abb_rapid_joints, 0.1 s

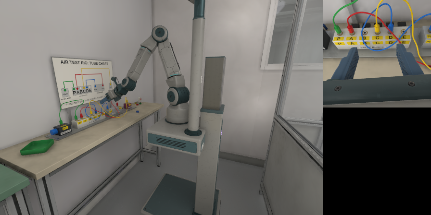R joints 26 18 55 142 42 -42 145, 525 141 172, 85 8 -53, 10 -100 0, 60. Torso joints 469. Base. Camera -230 847 376, 42 -87 -25, -90 -43 -1
MoveAbsJ [26.4,18.3,55.5,142.0,41.7,-42.3,144.7], vmax, fine, tool0;
g_MoveTo 59.9;
Set_torso [468.7];
Set_base [0.0,0.0,0.0];

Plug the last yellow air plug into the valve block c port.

MoveAbsJ [30.9,5.5,58.3,143.5,46.6,-29.4,146.2], vmax, fine, tool0;
Set_base [-0.1,0.0,0.0];
